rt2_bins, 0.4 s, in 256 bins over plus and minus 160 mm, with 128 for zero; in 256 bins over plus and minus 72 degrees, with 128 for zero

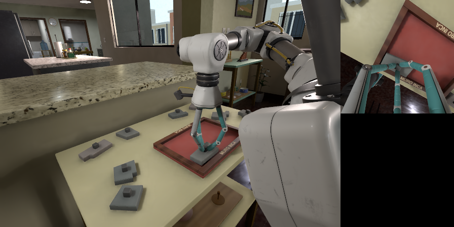R 391 -69 790, 0 -1 -100, 14 -99 1, 13, tips 0 -10 199, 12 7 199, -12 8 199. Base. Camera 82 280 1104, 75 -53 -39, -59 -80 -4

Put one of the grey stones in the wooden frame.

0 125 129 123 128 128 128 255 128 128 128 128 128 128 128 128 128 128 128 128
